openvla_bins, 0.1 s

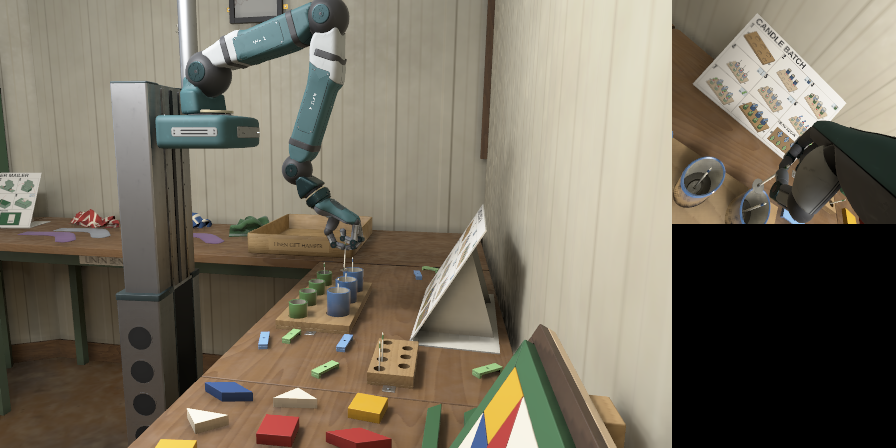R 25 70 1265, 4 99 15, 94 2 -33, 0, tips 18 38 106, 19 52 107, 7 45 64. Base. Camera 456, 0 -99 -17

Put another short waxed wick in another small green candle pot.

120 125 145 128 117 126 1 128 128 128 128 128 128 128 128 128 128 128 128
